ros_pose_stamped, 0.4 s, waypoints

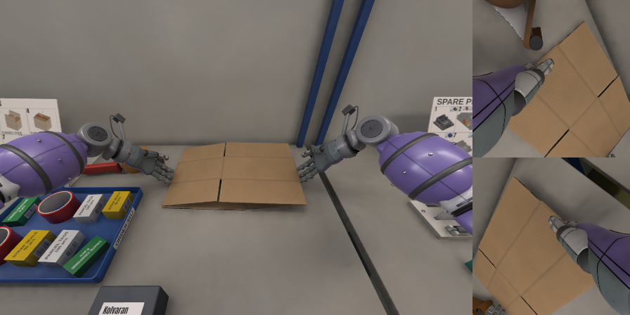R 607 -155 135, 8 96 -27, 33 -28 -90, 32, tips 56 104 74, 27 143 97, 5 158 96, -18 147 94. L 611 208 110, 8 -98 -20, -35 -22 91, 32, tips 56 -104 75, 26 -143 96, 5 -158 96, -18 -146 96. Base. Head 2 40. Camera 168 1 507, 77 2 -64, 3 -100 0
right_pose: {position: {x: 0.6070, y: -0.1548, z: 0.1348}, orientation: {x: -0.790, y: -0.110, z: -0.132, w: 0.589}}
right_gripper: {position: 0.0318}
right_thumb: {thumb_x: 0.0557, thumb_y: 0.1038, thumb_z: 0.0740}
right_index: {index_x: 0.0269, index_y: 0.1434, index_z: 0.0967}
right_middle: {middle_x: 0.0047, middle_y: 0.1578, middle_z: 0.0961}
right_ring: {ring_x: -0.0177, ring_y: 0.1472, ring_z: 0.0943}
left_pose: {position: {x: 0.6106, y: 0.2081, z: 0.1102}, orientation: {x: 0.768, y: -0.111, z: 0.144, w: 0.614}}
left_gripper: {position: 0.0321}
left_thumb: {thumb_x: 0.0555, thumb_y: -0.1037, thumb_z: 0.0748}
left_index: {index_x: 0.0264, index_y: -0.1434, index_z: 0.0965}
left_middle: {middle_x: 0.0046, middle_y: -0.1581, middle_z: 0.0961}
left_ring: {ring_x: -0.0183, ring_y: -0.1463, ring_z: 0.0956}
base: {forward: 0.0000, left: 0.0000, turn_left: 0.000}
head: {pan: 0.029, tilt: 0.698}

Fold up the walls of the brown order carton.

right_pose: {position: {x: 0.6058, y: -0.1261, z: 0.1760}, orientation: {x: -0.779, y: -0.116, z: -0.128, w: 0.603}}
right_gripper: {position: 0.0135}
right_thumb: {thumb_x: 0.0556, thumb_y: 0.1037, thumb_z: 0.0741}
right_middle: {middle_x: 0.0048, middle_y: 0.1315, middle_z: 0.1201}
right_ring: {ring_x: -0.0157, ring_y: 0.1234, ring_z: 0.1153}
left_pose: {position: {x: 0.6075, y: 0.2060, z: 0.1070}, orientation: {x: 0.725, y: -0.111, z: 0.134, w: 0.667}}
left_gripper: {position: 0.0152}
left_thumb: {thumb_x: 0.0557, thumb_y: -0.1041, thumb_z: 0.0751}
left_middle: {middle_x: 0.0006, middle_y: -0.1309, middle_z: 0.1211}
left_ring: {ring_x: -0.0164, ring_y: -0.1356, ring_z: 0.1072}
base: {forward: 0.0000, left: 0.0002, turn_left: 0.000}
